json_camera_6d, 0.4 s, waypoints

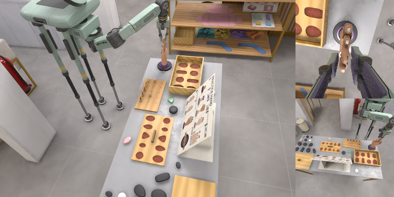R 113 -431 1510, 10 65 76, -99 0 13, 24. Base. Camera 1125, -10 -65 -75
{"arm": {"position": [0.113, -0.431, 1.510], "rotation": [-0.084, 0.762, -0.642, -0.992, -0.003, 0.127], "gripper": 0.024}, "base": [0.000, 0.000, 0.000]}

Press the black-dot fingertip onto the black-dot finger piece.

{"arm": {"position": [0.101, -0.443, 1.465], "rotation": [-0.084, 0.761, -0.643, -0.992, -0.002, 0.127], "gripper": 0.030}, "base": [0.000, 0.000, 0.000]}
